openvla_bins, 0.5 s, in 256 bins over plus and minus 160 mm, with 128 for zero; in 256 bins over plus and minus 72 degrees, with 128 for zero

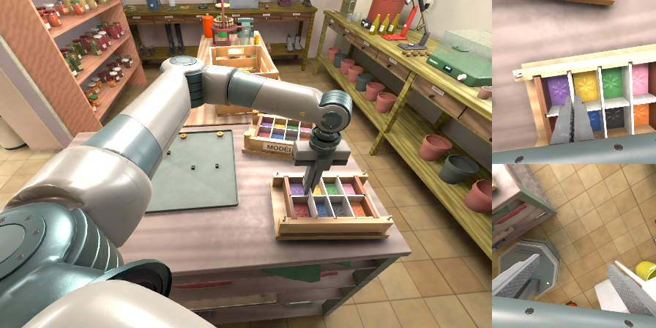R 526 267 289, 0 71 70, 83 40 -40, 128. L 184 73 639, 0 71 70, 100 -1 0, 3. Base. Head 34 45. Camera 1425, 0 -71 -71

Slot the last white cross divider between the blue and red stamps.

128 128 128 128 128 128 255 127 132 131 128 128 128 0 128 128 128 128 128
